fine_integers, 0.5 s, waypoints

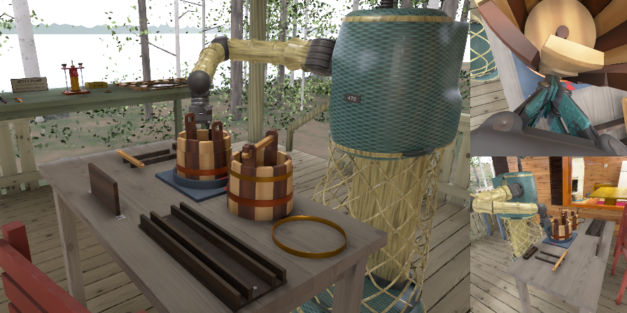R 552 -378 867, 13 21 -97, 85 -53 0, 0. Base. Camera 1326 688 1271, -63 -71 -32, -75 66 1
55234,-37812,86686,-26294,-14500,-3299,0,0,0,0

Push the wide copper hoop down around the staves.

55019,-38053,85856,-26309,-14526,-3253,0,-7,0,-4
